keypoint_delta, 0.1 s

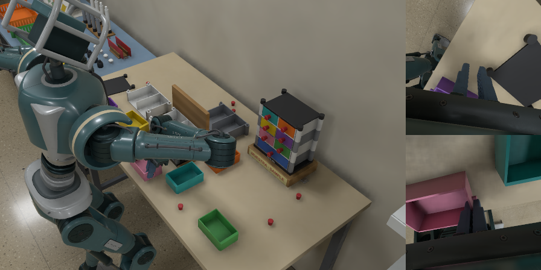R -172 1059 992, -25 95 -18, 60 0 -80, 2. L -499 1027 1455, -1 100 -1, 52 1 86, 16. Base. Camera 1088, 1 66 75, 100 -2 0

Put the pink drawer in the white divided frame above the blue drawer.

R500485500503500496497500504 B500500500
